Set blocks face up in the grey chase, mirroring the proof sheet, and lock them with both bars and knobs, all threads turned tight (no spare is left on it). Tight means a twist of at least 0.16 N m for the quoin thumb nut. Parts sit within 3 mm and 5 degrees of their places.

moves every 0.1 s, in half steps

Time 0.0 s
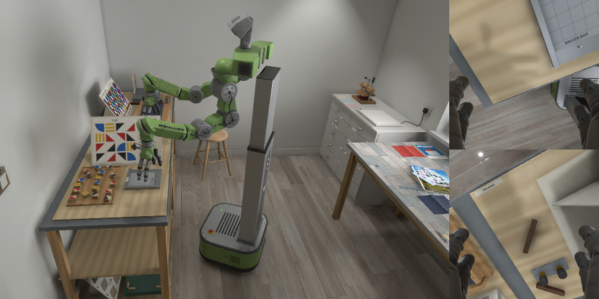C529 R392713730500600500469500405127t518426647i518574647m482574647r482426647e467670733 L420719583500600500531500595126t518574647i518426647m482426647r482574647e482678624

R504498502 L502498502
R511494507502504502500
R522486516504512502500 L504498500
R530482525506516503500
R531482527508516503500
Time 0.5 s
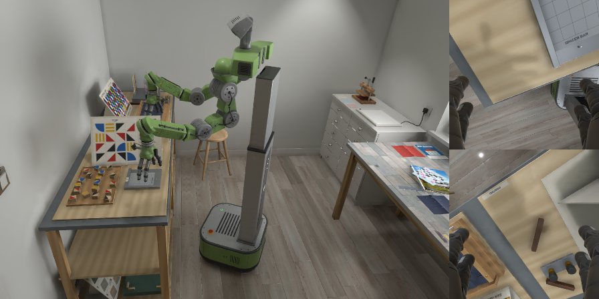C529 R396710734498600503461502408127t518426647i518574647m482574647r482426647e470674734 L420719583500600500531500595126t518574647i518426647m482426647r482574647e482678624

R532482525508516503500
R530482525506518505500
R531482527506518505500
R543476536508524505500
R553466548511532507500
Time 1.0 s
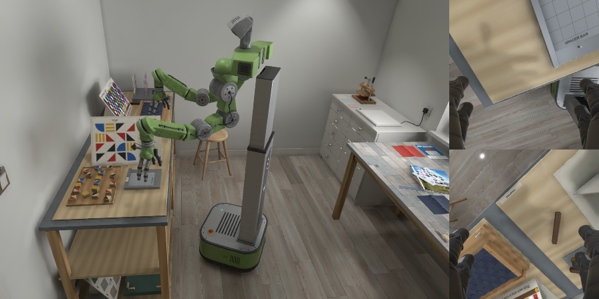C529 R405705743494599511443506418127t518426647i518574647m482574647r482426647e478675736 L420719583500600500531500595126t518574647i518426647m482426647r482574647e482678624

R563460555513536511500
R570456561515542514500
R574454566515546516500
R568458561513542515500 L502498502
R555466550511534513500
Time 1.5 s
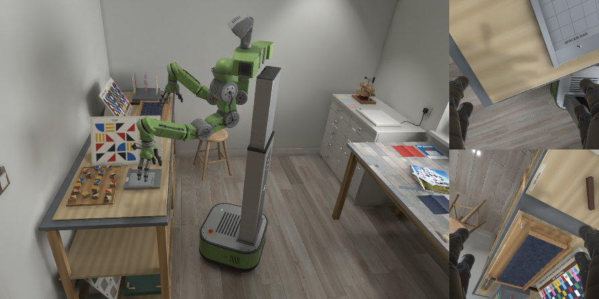C529 R423693759486596526416503445127t518426647i518574647m482574647r482426647e496674739 L420719583500600500531500595126t518574647i518426647m482426647r482574647e482678624

R537476536507522509500e534488503 Le498502500
R522488520504512504500
R509494509502506500500
R504498504
hold
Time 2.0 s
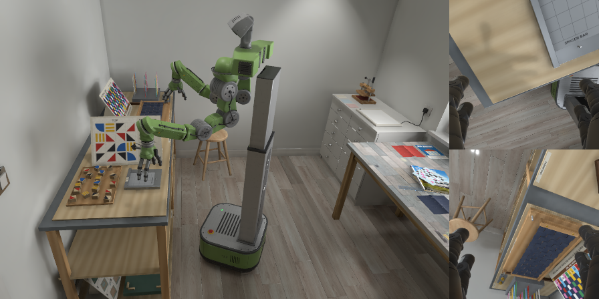C529 R426691763486594530412502453127t518426647i518574647m482574647r482426647e501672739 L420719583500600500531500595126t518574647i518426647m482426647r482574647e482678624

hold
hold
hold
R506498503
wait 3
B501501502
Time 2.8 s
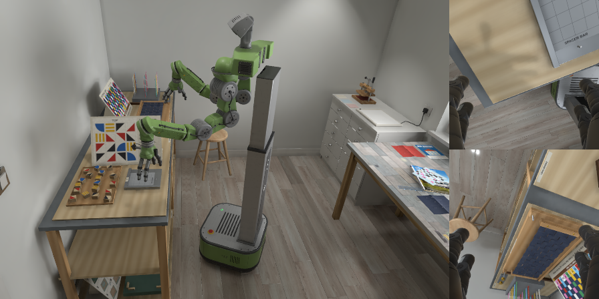C529 R427691763486594530412502453127t518426647i518574647m482574647r482426647e501672739 L420719583500600500531500595126t518574647i518426647m482426647r482574647e482678624

B503504508
B505507515
B508511523
B511515531
B513518539
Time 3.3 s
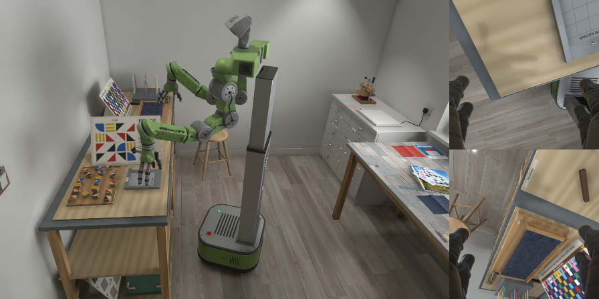C529 R417691752484595528415502447127t518426647i518574647m482574647r482426647e493672733 L423719572500600500524500597126t518574647i518426647m482426647r482574647e481678616

B515521545
B517525551
B518528557
B520531564
B522532568
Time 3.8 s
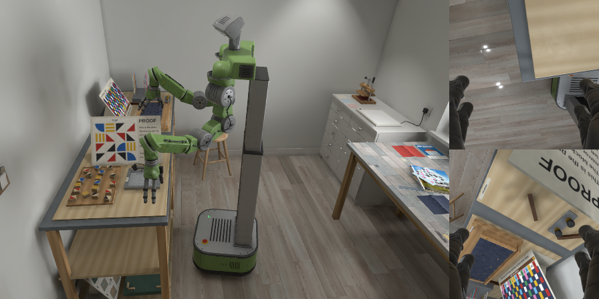C529 R393691714479595525428502431127t518426647i518574647m482574647r482426647e471672710 L435719538500600500504500600126t518574647i518426647m482426647r482574647e484678594

B523534571
B524537575
B524539578
B525539581
B526540582
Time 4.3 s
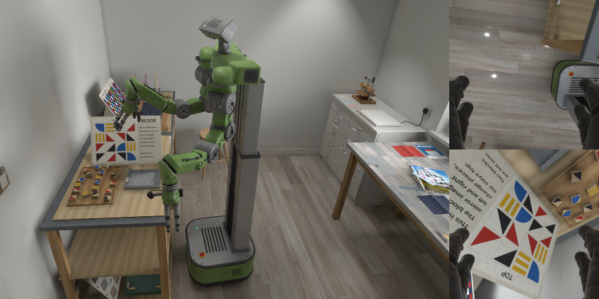C529 R372691652473595518451502413127t518426647i518574647m482574647r482426647e449672672 L463719496500600500475500597126t518574647i518426647m482426647r482574647e494678564

B526540583
B526540582
B526540582
B525539580
B524537578
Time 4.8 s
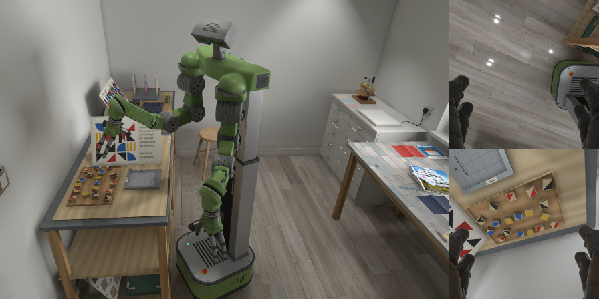C529 R372691583468595508480502402127t518426647i518574647m482574647r482426647e438672625 L506719462500600500446500584126t518574647i518426647m482426647r482574647e515678536

B523536574
B522535571
B521532566
B520529561
B518527556
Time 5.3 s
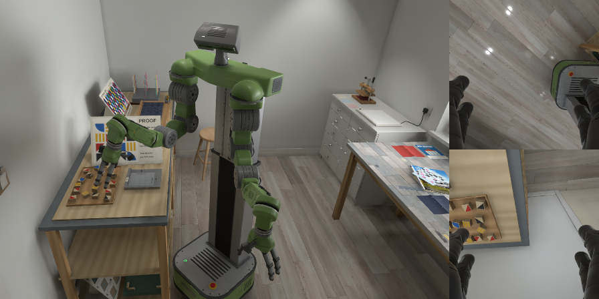C529 R388691526467594500507502400127t518426647i518574647m482574647r482426647e441672584 L549719445500600500426500567126t518574647i518426647m482426647r482574647e538678519

B516524550
B515520543
B512516535
B509513528
B507510521
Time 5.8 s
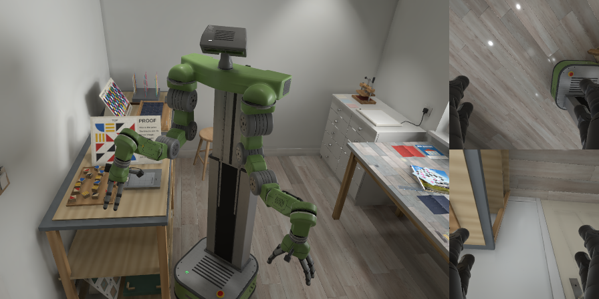C529 R404691496468594495522502402127t518426647i518574647m482574647r482426647e447672562 L576720441500600500417500555126t518574647i518426647m482426647r482574647e553678512

B505507514
hold
hold
hold
hold
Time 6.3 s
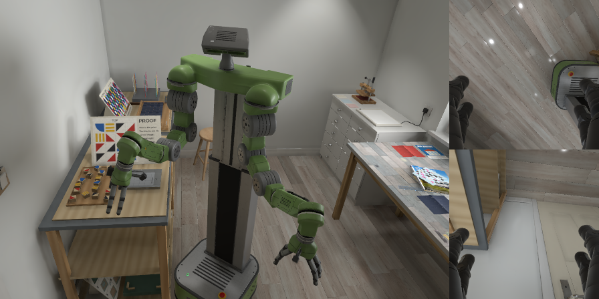C529 R407691492468594494524502403127t518426647i518574647m482574647r482426647e448672558 L580719441500600500415500553126t518574647i518426647m482426647r482574647e556678511

hold
hold
hold
R500508502e500510498 L500508502e500510500
R499524504e500526498 L499522504e500524500
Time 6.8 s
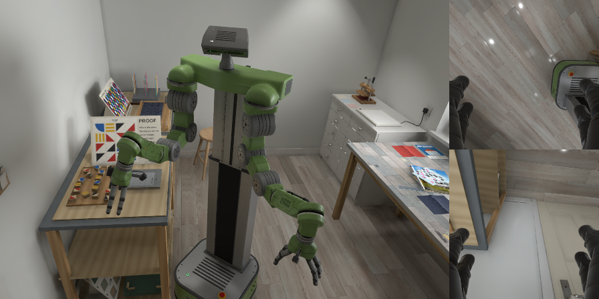C529 R407691492468594494524502403127t518426647i518574647m482574647r482426647e448673558 L580720441500600500415500553126t518574647i518426647m482426647r482574647e556679511

R499538504e500538500 L499536504e500538500
R499544504e500544500 L498542502e500544498
R498540502e500542498 L500538502e500542498
R500528502e500530498 L500528502e500532498
R501512504
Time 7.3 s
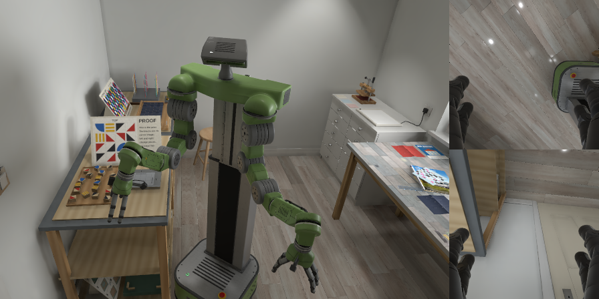C529 R407702492468594494524502403127t518426647i518574647m482574647r482426647e448683558 L580731441500600500415500553126t518574647i518426647m482426647r482574647e556689511

hold
R499498504
hold
hold
R487506522493504497500
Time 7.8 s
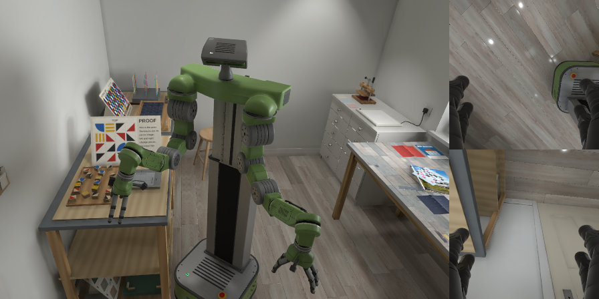C529 R407702492468594494524502403127t518426647i518574647m482574647r482426647e448683558 L580731441500600500415500553126t518574647i518426647m482426647r482574647e556690511

R476510542489508496500e495524535
R476510544489510496500e495518537 L499498504
R478510542491512493500e497508533
R467516553488520488500e494508541
R454524572485530484500e494510553 Le500502498
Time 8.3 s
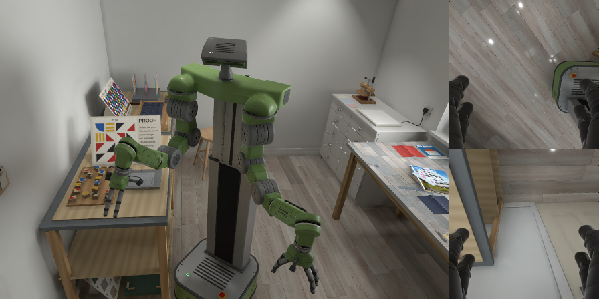C529 R400706503473596487512490401127t518426647i518574647m482574647r482426647e447688568 L580731441500600500415500553126t518574647i518426647m482426647r482574647e556690511

R442528589483542480500e492518556
R438532600482548476500e492518554
R440532598485546478500e493516546
R446528587487542482500e493510533
R461524564492532487500e495504523
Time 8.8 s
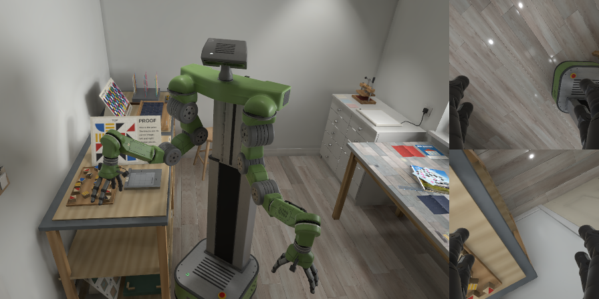C529 R385714527486597480469477408127t518426647i518574647m482574647r482426647e445692582 L580731441500600500415500553126t518574647i518426647m482426647r482574647e556690511

R472516545497522492500e496500515
R473516547497524490500
R462520560494530489500
R449526580492538487500
R440534598492544485500
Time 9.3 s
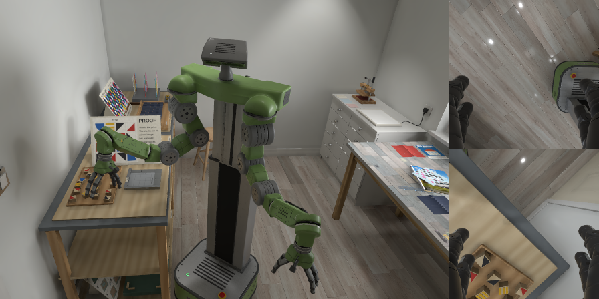C529 R375720543491597478443476422127t518426647i518574647m482574647r482426647e442694586 L580731441500600500415500553126t518574647i518426647m482426647r482574647e556690511

R437536604494546485500
R437536604496546484500
R437536604498544486500
R438536602500542488500
R445532593501538490500
